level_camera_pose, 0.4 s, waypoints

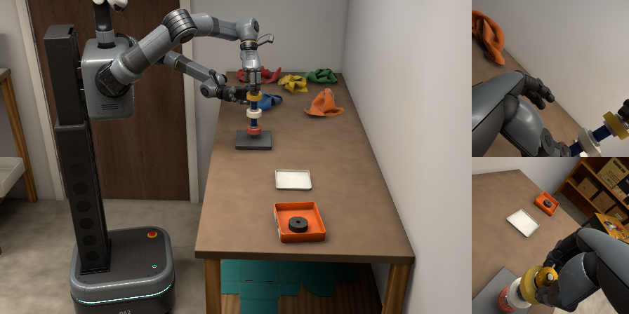R 68 700 1810, 0 100 1, 6 1 -100, 28, tips 18 24 124, 25 69 124, 6 67 125, -13 42 56. L 34 808 1960, 25 0 -97, -97 0 -25, 68, tips 16 -4 123, 27 -89 125, 6 -89 124, -13 -41 66. Camera 934, 0 48 88, 100 0 0
R517675703500600501506501400028t500500500i500500500m500500500r500500500 L508702740525500403403500475068t500500500i500500500m500500500r500500500

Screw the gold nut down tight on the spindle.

R517675703500600500563500423039t499494500i501508501m500509500r500499504 L508702740525500403403500475067t500499500m500499500
